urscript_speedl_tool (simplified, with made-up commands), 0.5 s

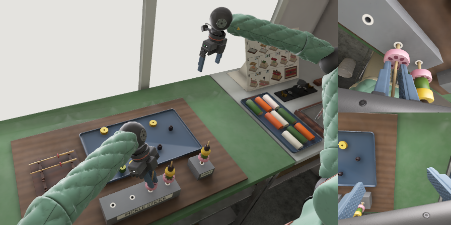R 253 612 1000, 0 100 0, 73 0 69, 110. L 40 817 518, 38 90 -21, 49 0 87, 15. Base. Camera 1809, 8 67 73, 99 -12 0

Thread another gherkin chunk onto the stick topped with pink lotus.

right: speedl(in_tool([-0.001, 0.000, 0.000, 0.00, 0.00, 0.00]), a=5)
right: rq_move(0)
left: speedl(in_tool([0.074, 0.004, -0.077, -0.02, 0.00, -0.05]), a=5)
left: rq_move(161)
set_base([0.000, 0.000, 0.000])
